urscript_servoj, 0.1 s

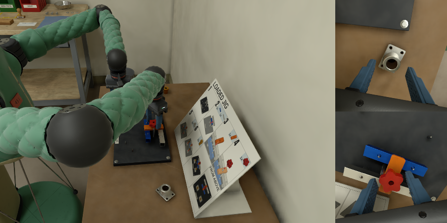R joints 121 42 -120 118 -74 73 39, 673 -155 83, 0 -1 -100, -48 88 0, 51. L joints 99 41 -95 130 95 -86 -13, 555 70 58, 0 0 -100, -98 21 0, 54. Torso joints 535. Camera 518 -959 764, 20 77 -61, 97 -22 4
servoj([2.1120, 0.7340, -2.1012, 2.0542, -1.2890, 1.2696, 0.6731]) # right
rq_move(138) # right
servoj([1.7361, 0.7135, -1.6643, 2.2761, 1.6629, -1.4996, -0.2299]) # left
rq_move(129) # left
set_torso([0.535])

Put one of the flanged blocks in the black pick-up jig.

servoj([2.0788, 0.7486, -2.0574, 2.0545, -1.3072, 1.2986, 0.1904]) # right
servoj([1.7368, 0.7134, -1.6637, 2.2759, 1.6641, -1.5002, -0.2299]) # left
